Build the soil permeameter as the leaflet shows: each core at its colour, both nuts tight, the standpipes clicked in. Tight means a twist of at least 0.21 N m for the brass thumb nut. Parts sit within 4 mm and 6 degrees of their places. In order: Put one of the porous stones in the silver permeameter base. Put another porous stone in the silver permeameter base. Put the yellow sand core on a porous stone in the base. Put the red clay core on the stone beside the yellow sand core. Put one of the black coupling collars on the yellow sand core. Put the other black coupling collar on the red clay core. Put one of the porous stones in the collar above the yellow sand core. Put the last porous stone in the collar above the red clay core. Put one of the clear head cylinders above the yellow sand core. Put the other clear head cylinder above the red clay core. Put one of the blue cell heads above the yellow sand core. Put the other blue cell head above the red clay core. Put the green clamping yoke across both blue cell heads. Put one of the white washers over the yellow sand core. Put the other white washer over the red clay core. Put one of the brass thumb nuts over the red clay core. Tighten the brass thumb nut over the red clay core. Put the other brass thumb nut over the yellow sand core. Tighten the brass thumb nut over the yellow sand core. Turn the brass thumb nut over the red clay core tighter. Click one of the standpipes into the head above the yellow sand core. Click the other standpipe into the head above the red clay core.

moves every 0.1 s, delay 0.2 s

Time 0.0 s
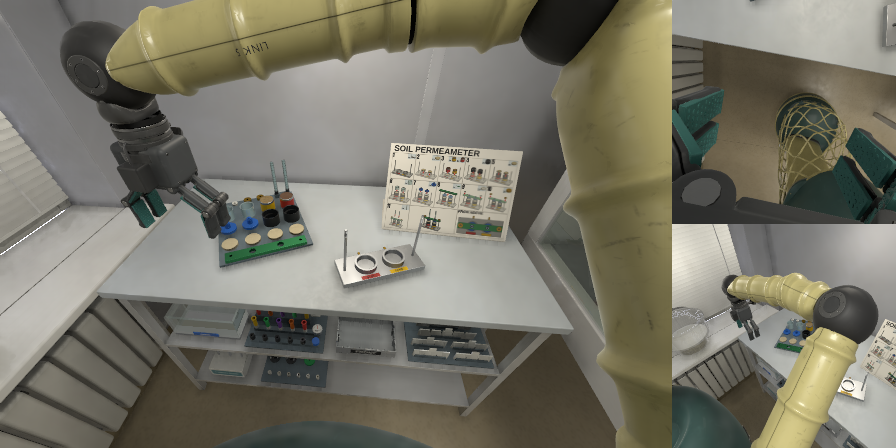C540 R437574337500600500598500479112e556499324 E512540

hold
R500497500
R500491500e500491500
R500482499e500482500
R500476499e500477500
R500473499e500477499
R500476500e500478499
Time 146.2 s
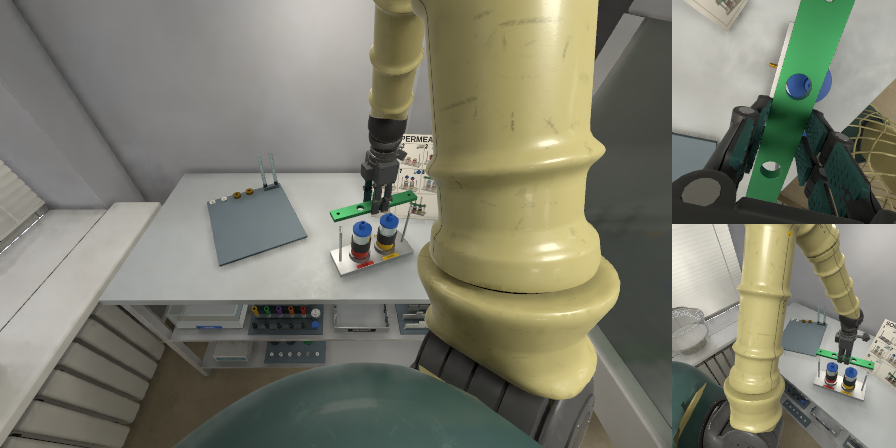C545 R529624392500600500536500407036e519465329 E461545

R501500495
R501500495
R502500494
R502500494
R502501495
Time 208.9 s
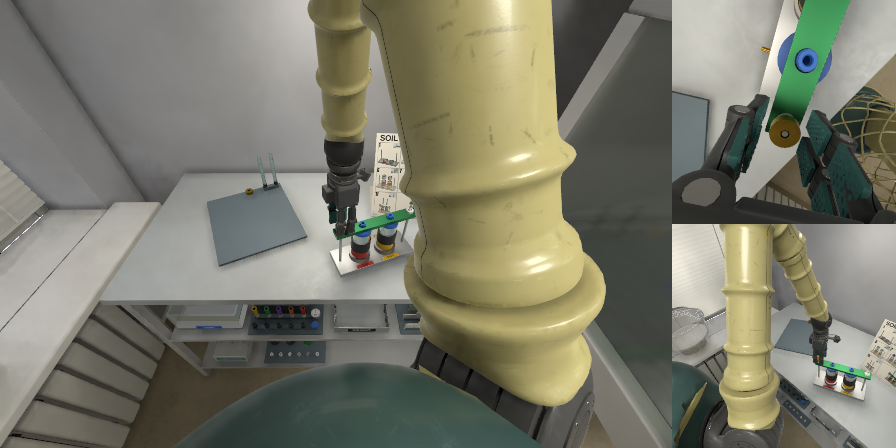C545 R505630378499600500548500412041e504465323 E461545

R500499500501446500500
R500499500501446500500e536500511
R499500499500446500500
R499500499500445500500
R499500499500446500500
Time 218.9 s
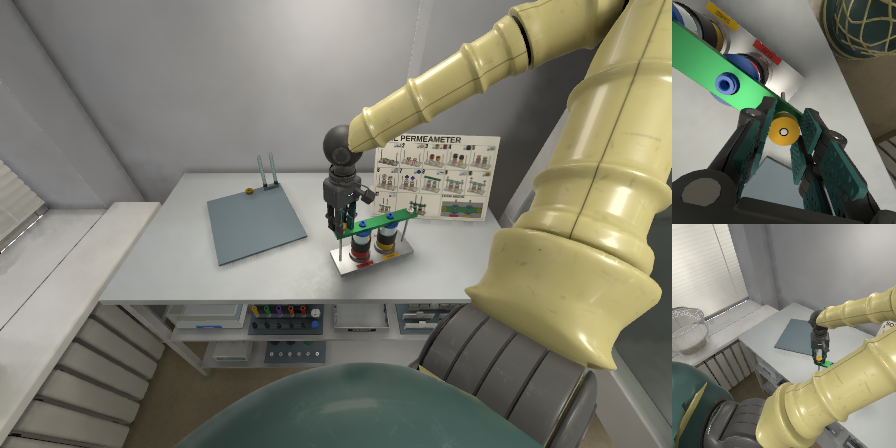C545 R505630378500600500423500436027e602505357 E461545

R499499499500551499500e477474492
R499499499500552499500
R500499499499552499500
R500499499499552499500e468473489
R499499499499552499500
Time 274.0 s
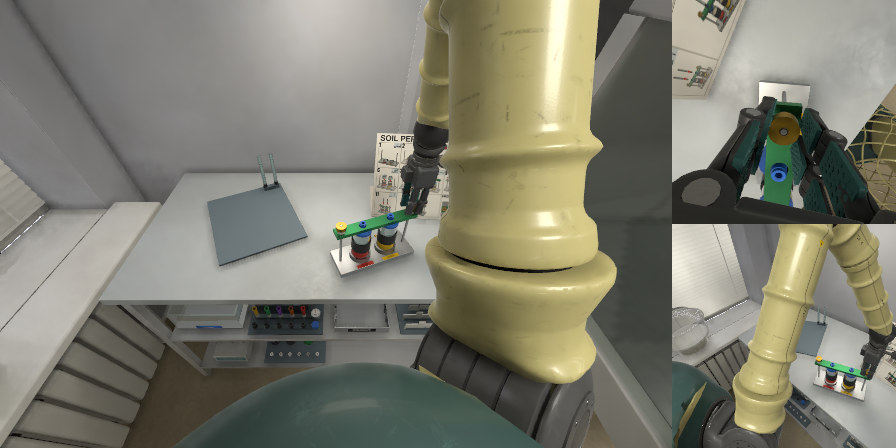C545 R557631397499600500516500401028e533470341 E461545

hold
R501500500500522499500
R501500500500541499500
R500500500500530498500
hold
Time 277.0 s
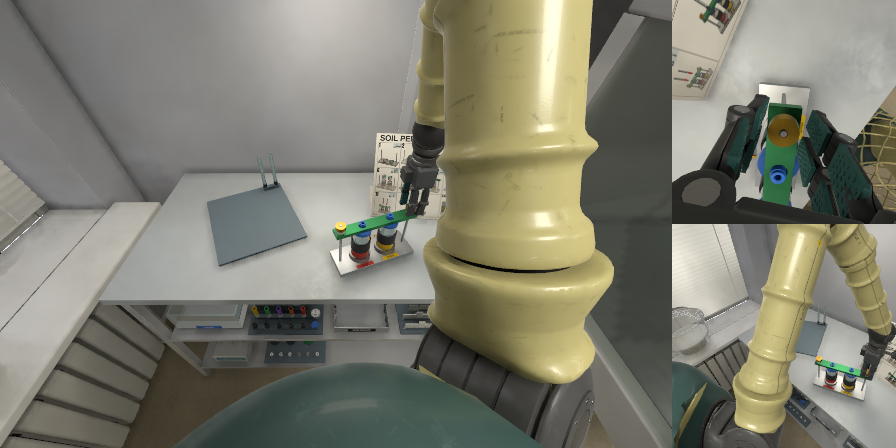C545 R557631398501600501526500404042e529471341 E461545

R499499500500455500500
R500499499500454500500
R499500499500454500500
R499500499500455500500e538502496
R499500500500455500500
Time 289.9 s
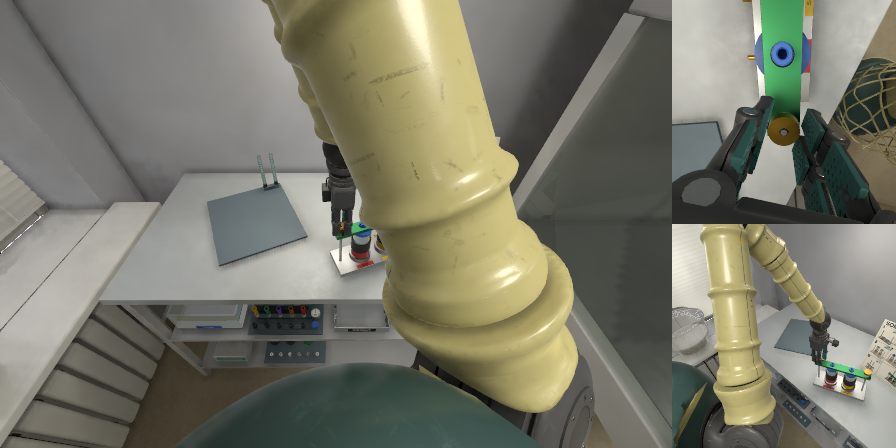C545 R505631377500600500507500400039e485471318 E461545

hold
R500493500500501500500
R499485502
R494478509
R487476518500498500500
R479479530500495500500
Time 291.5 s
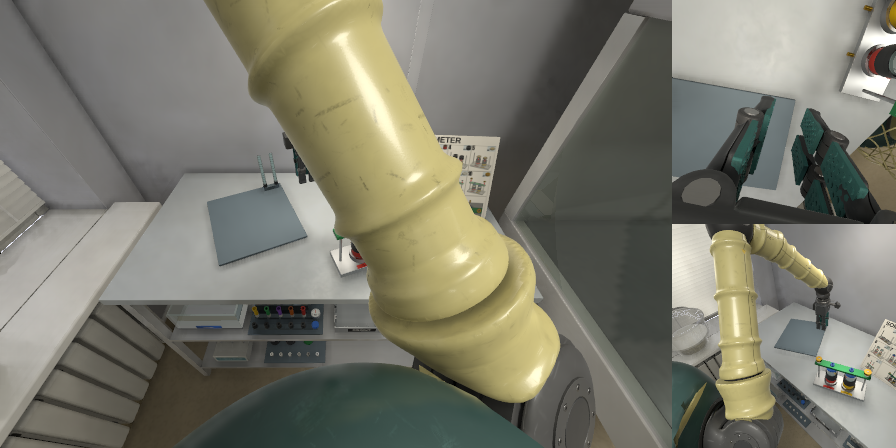C545 R477617419501600499534499406030e474483326 E461545

R470503545501491500500
R470504545500490501500
R470505544501490501500
R471506544501491501500
R470506543501491501500
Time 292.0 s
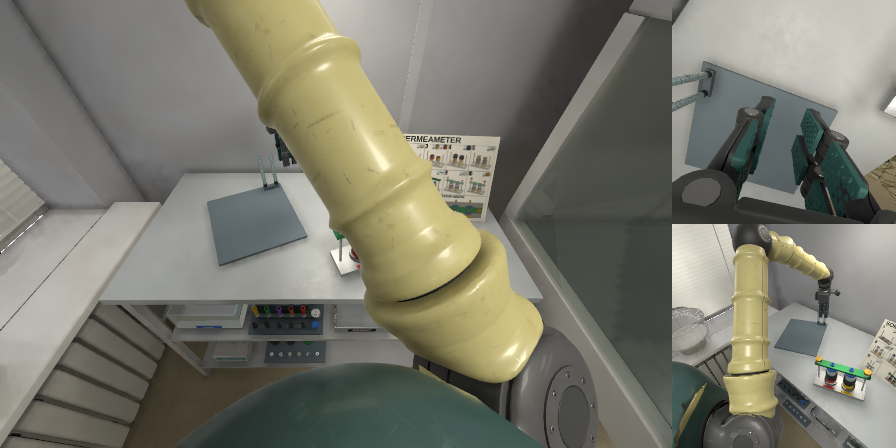C545 R460618443501600499550499414030e471497342 E461545

R471507543501491501500
R473509541501492501500
R477509535501494501500
R481509528501496501500
R488507518
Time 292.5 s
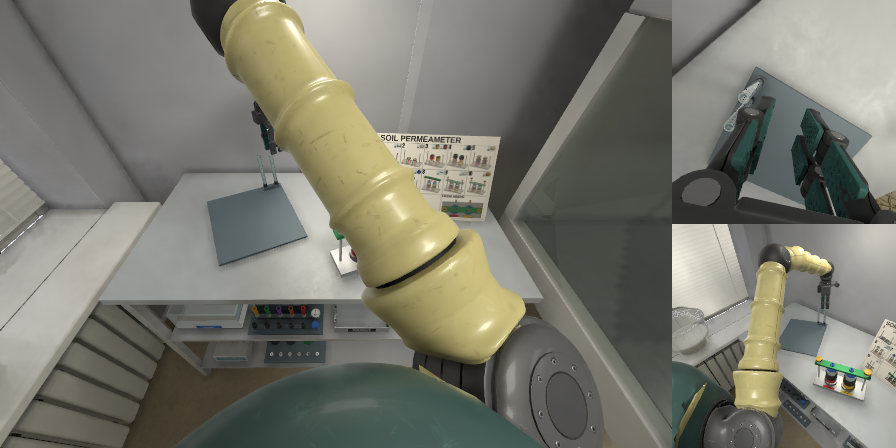C545 R444621466501600499564499423030e471517359 E461545

R494506509
R498503503
hold
hold
R500505499
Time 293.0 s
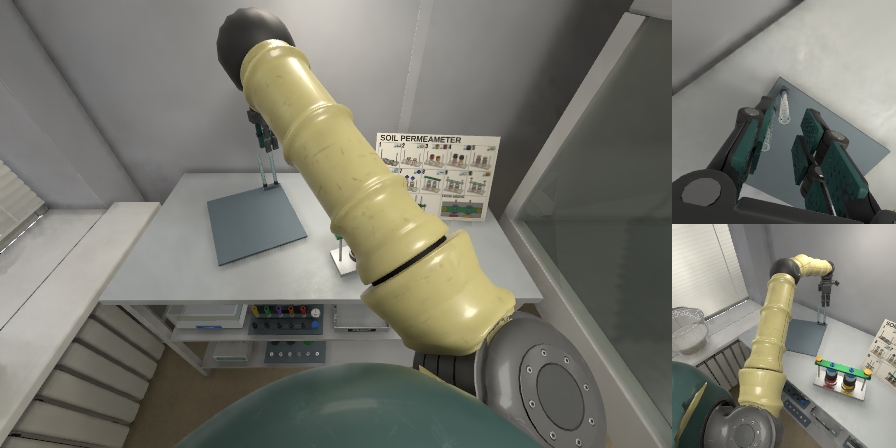C545 R438625475500600499567499426030e472529367 E461545

R500512499501500500500
R500521499501501500500
R500527499
R500526499e495514503
R500520499
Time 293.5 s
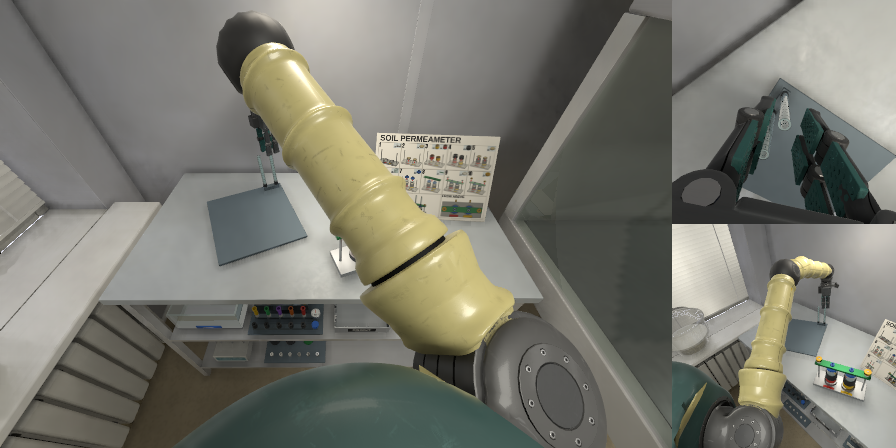C545 R438630475500600500566500425030e471531367 E461545

R500513499
R500507499
hold
hold
R500500500500500500470
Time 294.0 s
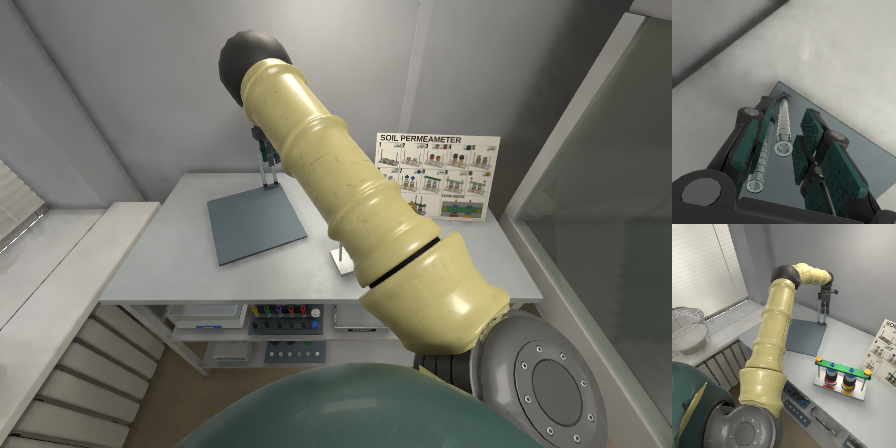C545 R439640475500600500566500425030e470536368 E461545

hold
hold
hold
hold
hold
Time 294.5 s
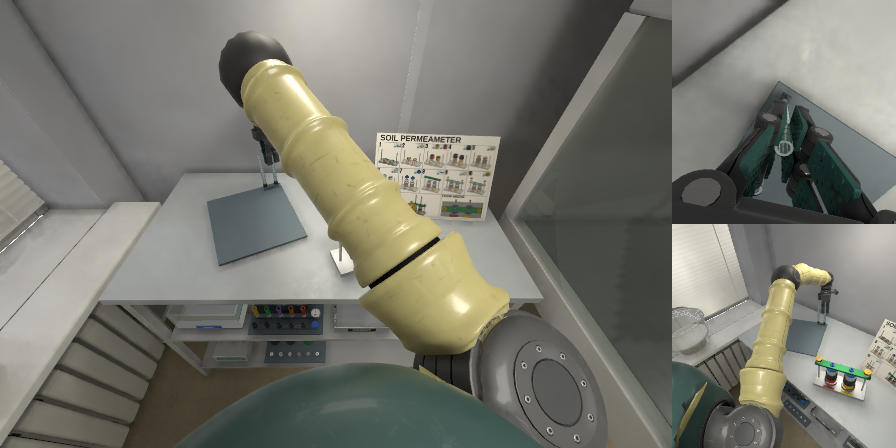C545 R439641475500600500566500425008e470536369 E461545

R500492499
R500484499
R502475498
R506469494
R516468486
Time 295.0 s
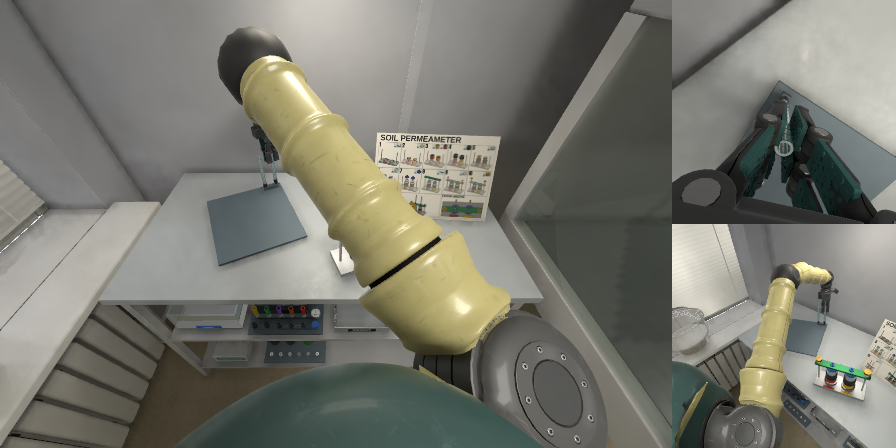C545 R439638475500600501566500425007e470534368 E461545

R526469478500499500500
R533473472
R537476469499498499500
R538480468499497499500e511459477
R539482468e512462477
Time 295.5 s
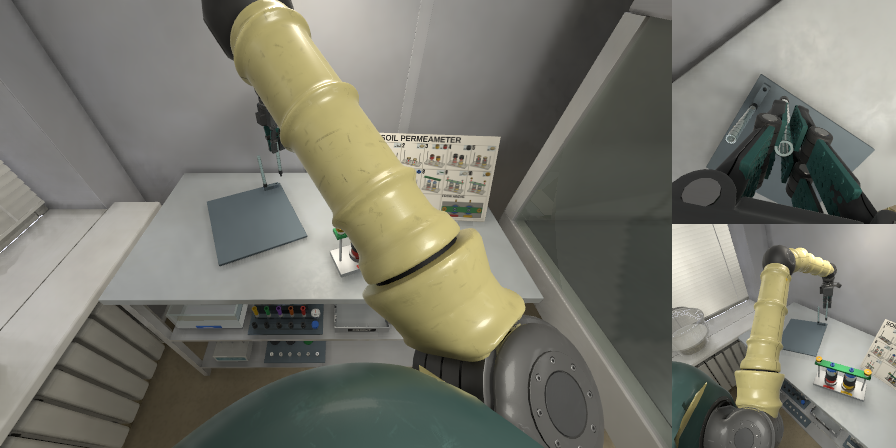C545 R449622467499600501567502426007e473514359 E461545

R539483468499498499500e514464478
R540484467499497499500e517466479
R540486467e518468479
R540488467499498500500e520470479
R540488467499498500500e520471479
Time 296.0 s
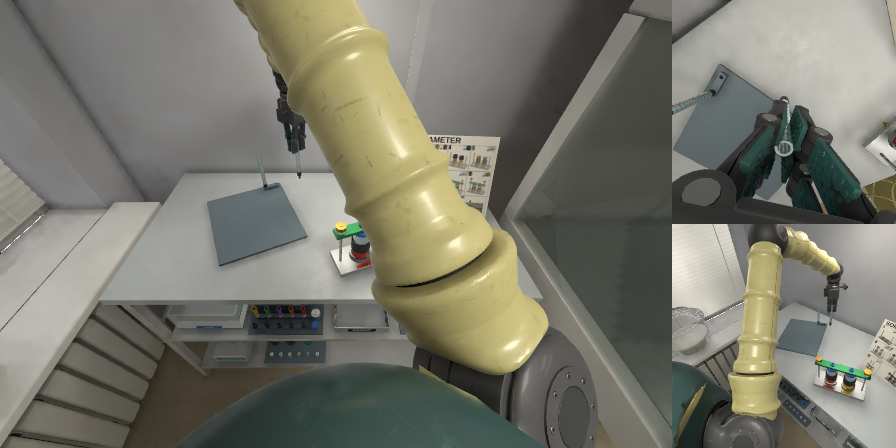C545 R470612449500600501570501429007e481492347 E461545

R540488467499498499500e521472479
R540488467499498499500e522474479
R540489467499498499500
R540490467500497499500
R540491467
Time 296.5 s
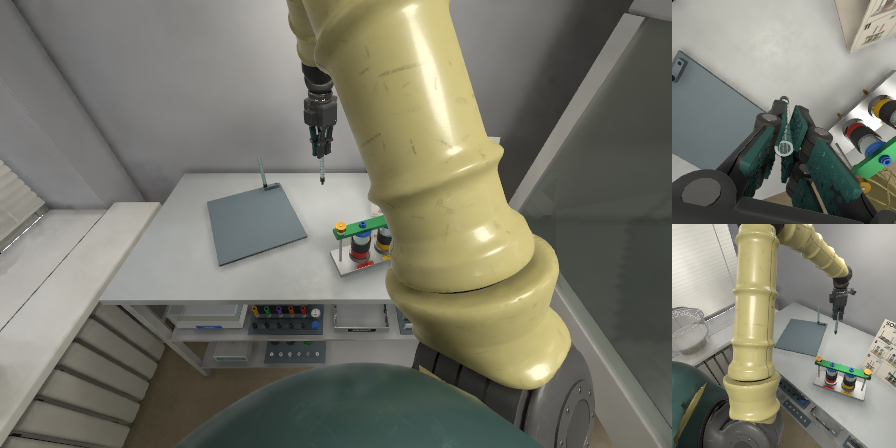C545 R492606431500600501573501431007e494476335 E461545

R541491467499498500500
R541491467499498500500
R541492467499498499500
R541493466499498499500
R540494467500498499500
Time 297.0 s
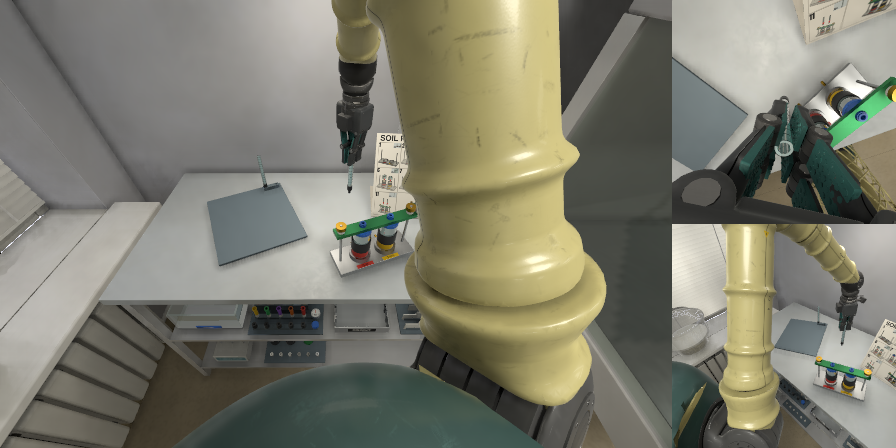C545 R514601414499600501575501434007e508464323 E461545

R538495469500498499500
R533497473499498499500
R526499478
R518501485
R511502491
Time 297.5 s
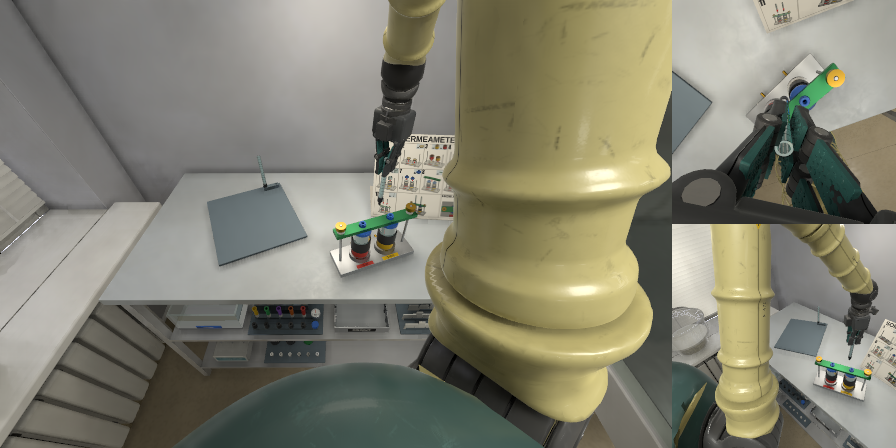C545 R535598397499600501578501437007e521456312 E461545

R506502496
R503502498500500500500
hold
hold
hold
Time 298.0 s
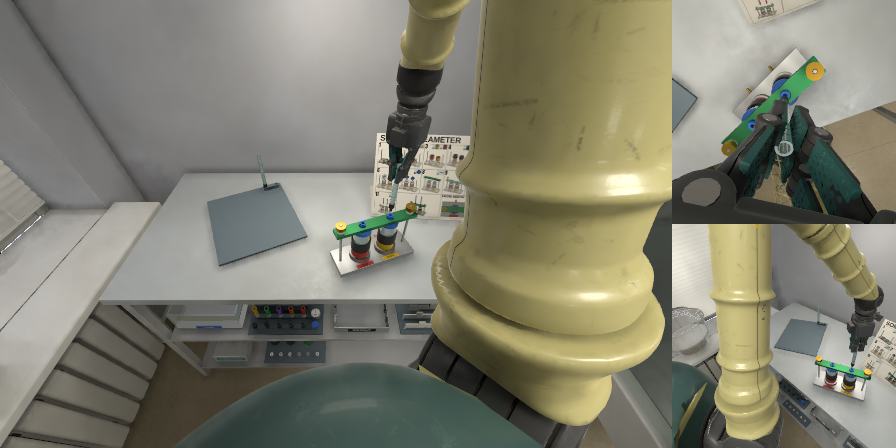C545 R541599392500600500578500437007e524455309 E461545

hold
hold
hold
R499500500
hold
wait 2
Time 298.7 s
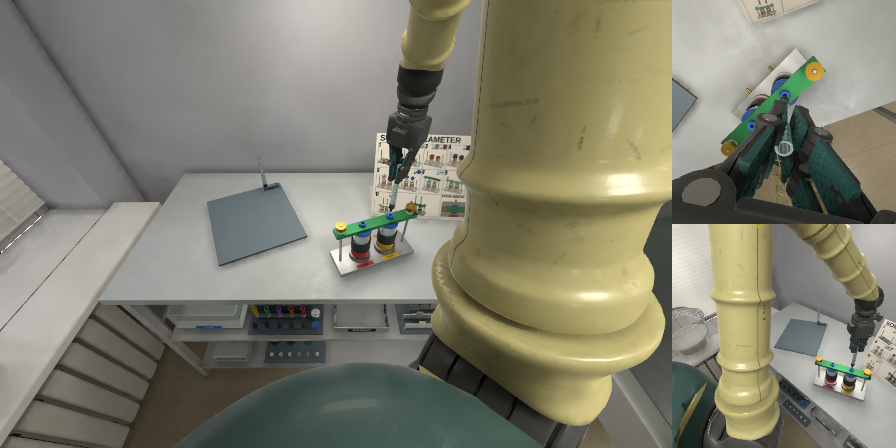C545 R541599392500600500578500437007e524455310 E461545

R500500499
R501502499
R501504499
R500505499
R500505499
R500505500
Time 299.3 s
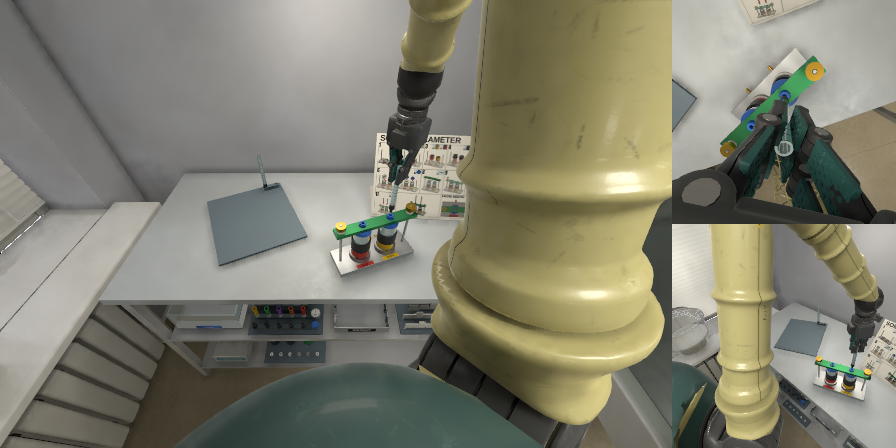C545 R541600392500600500578500437007e525455310 E461545

R500505500
R500505500
R499504500
R499504499
R500504499
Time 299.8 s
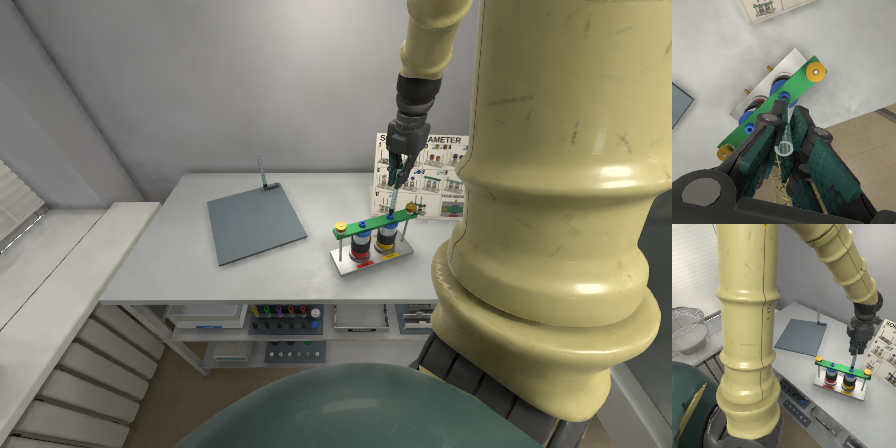C545 R541603392500600500578500437007e525456313 E461545

R500504499
R500503500
R500503500
R499503500
R499504499
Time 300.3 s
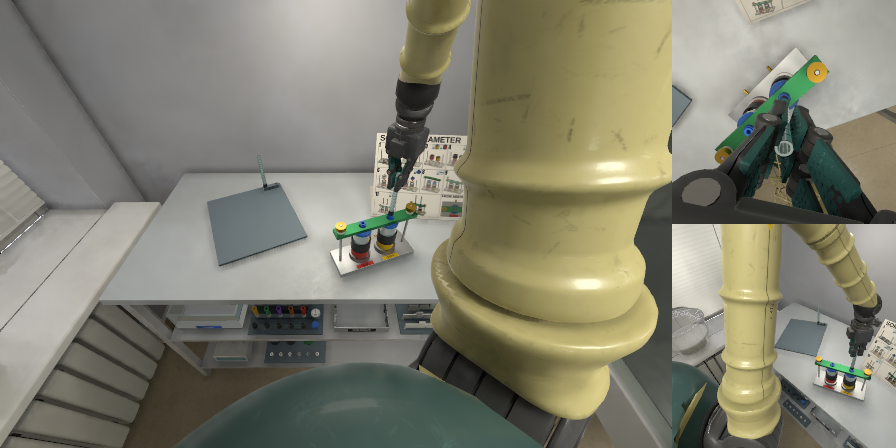C545 R541605392500600500578500437007e525457314 E461545

hold
hold
hold
R500501500
R500499500
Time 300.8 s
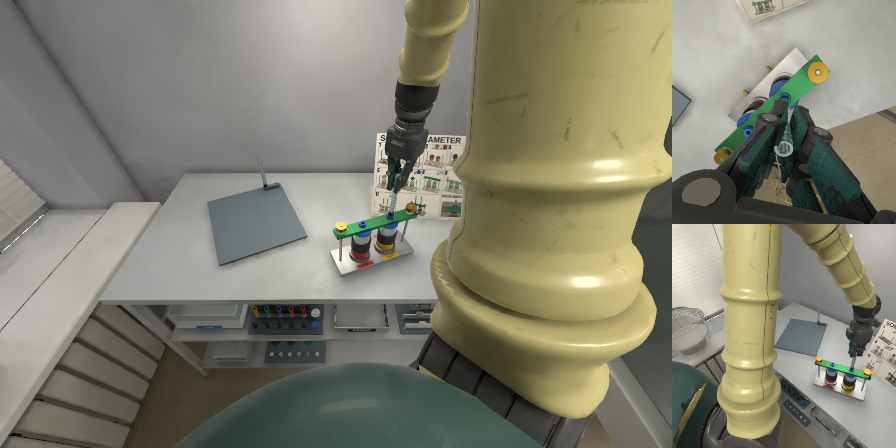C545 R541606392500600500578500437007e525457315 E461545

R500498500
hold
hold
R500499499
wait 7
R500500499500500500525
hold
